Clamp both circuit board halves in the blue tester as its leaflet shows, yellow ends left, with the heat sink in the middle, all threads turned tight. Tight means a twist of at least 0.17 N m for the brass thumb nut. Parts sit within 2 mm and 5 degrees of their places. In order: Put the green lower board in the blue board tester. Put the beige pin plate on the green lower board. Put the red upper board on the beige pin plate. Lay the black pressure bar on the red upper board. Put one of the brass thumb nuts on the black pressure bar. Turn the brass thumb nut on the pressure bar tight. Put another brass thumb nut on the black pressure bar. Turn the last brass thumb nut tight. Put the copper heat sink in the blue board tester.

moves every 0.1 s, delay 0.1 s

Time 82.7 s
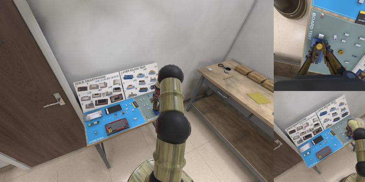C544 R543728434501600499441501581022e535582362

R500498499501555501500
R500498499501551500500
R500498499501534500500
hold
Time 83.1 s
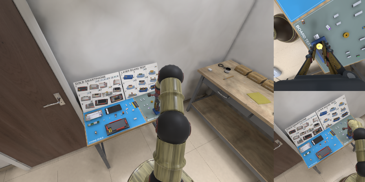C544 R543728434500600499512501599022e535582362

hold
hold
R500498500501510500500
R500498500501519500500
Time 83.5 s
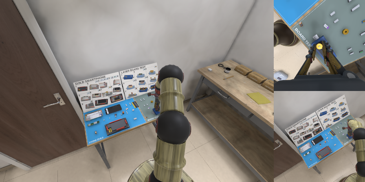C544 R543728434500600499519501598022e535582362

R500498500501525500500
R500498500501525500500
R500498500501525500500
R500498500501524500500
